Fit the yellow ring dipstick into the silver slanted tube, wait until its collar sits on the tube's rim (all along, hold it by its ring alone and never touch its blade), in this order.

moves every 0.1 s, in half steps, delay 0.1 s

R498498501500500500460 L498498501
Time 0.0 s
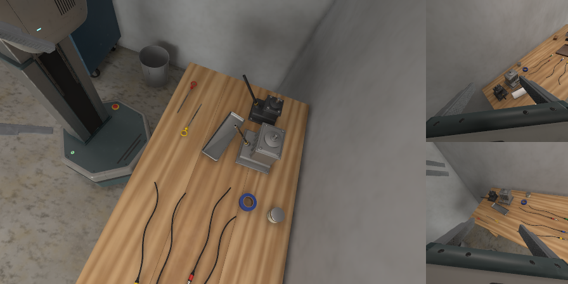C564 R445586307567567532507537407128e355601246 L535575412560555442425514435128e508586519

R507506507500498500460
R521520515499496498460
R539544526500490493460
R559566537498480487467
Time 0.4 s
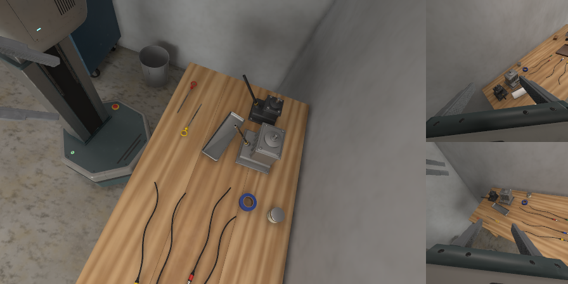C564 R447588309567567533509537407069e357601246 L535575412560555442425514435128e508586519

R570584543499472481500
R574596545498468480500
R573604543498466480500
R572608542498466480500
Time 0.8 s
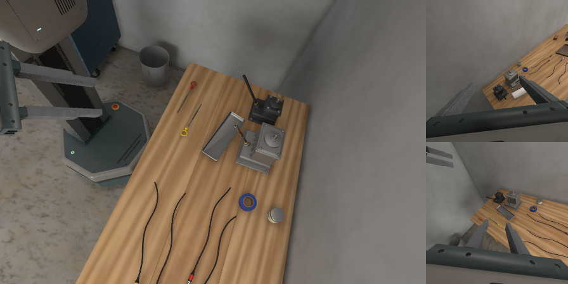C564 R459602315567561543527534410050e361613247 L535575412560555442425514435128e508586519

R571612540498468480500
R567616538498468480500 L497498502
R564616538498470480500
R562618534498470480500
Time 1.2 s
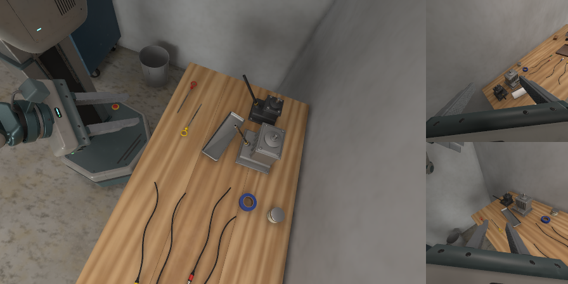C564 R471621322564554555547529417050e366631252 L535575412560555442425514435128e508586519

R560618535498470480500
R557620535498470480500
R556620536498470480500
R553622536496468481500
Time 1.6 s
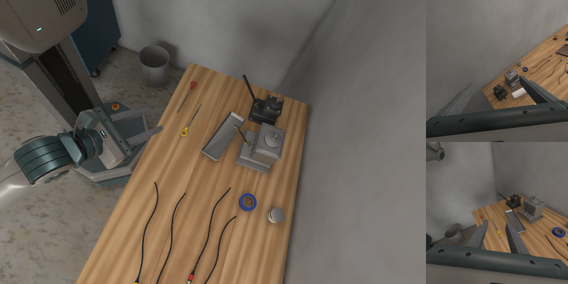C564 R481641328559547566565522427050e370648260 L535575412560555442425514435128e508586519

R551622537496468481500
R550624538498468480500
R548624542498466480500
R544622544496464478500
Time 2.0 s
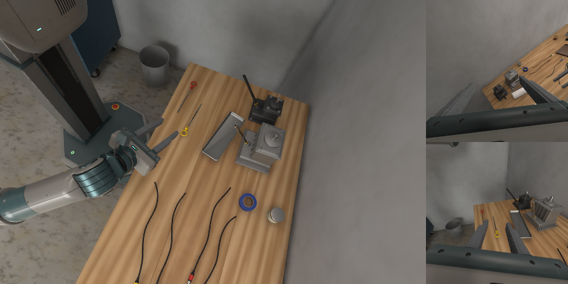C564 R490662334550542576579513441050e377661270 L535575412560555442425514435128e508586519

R538616546496466478500
R534610547496472481500
R525590541498480487500
R516564533
